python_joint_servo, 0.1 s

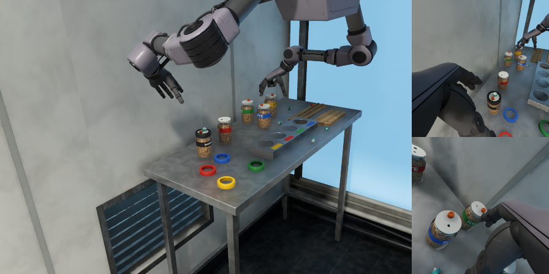R joints -19 19 111 28 -55 -17, 368 -317 154, 0 0 -100, 94 35 0, 96, tips 15 -12 123, 26 105 124, 5 105 126, -11 40 66, -27 38 59. L joints -15 64 116 100 -61 -18, 351 331 321, -32 -38 -87, -77 64 0, 96, tips 15 12 123, 26 -105 124, 5 -106 125, -16 -106 122, -40 -102 103. Torso joints 742. Base. Camera -562 1180 687, 63 -67 -39, -75 -66 -7
right.servo_j([-0.338, 0.325, 1.937, 0.486, -0.957, -0.303])
right.gripper.move(0.096)
right.move_thumb(0.015, -0.012, 0.123)
right.move_index(0.026, 0.105, 0.124)
right.move_middle(0.005, 0.105, 0.126)
right.move_ring(-0.011, 0.040, 0.066)
right.move_little(-0.027, 0.038, 0.059)
left.servo_j([-0.257, 1.122, 2.020, 1.750, -1.059, -0.319])
left.gripper.move(0.096)
left.move_thumb(0.015, 0.012, 0.123)
left.move_index(0.026, -0.105, 0.124)
left.move_middle(0.005, -0.106, 0.125)
left.move_ring(-0.016, -0.106, 0.122)
left.move_little(-0.040, -0.102, 0.103)
torso.move(0.742)
base.move(0.000, 0.000, 0.000)

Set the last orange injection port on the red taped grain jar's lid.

right.servo_j([-0.342, 0.329, 1.942, 0.484, -0.957, -0.293])
right.move_thumb(0.015, -0.009, 0.124)
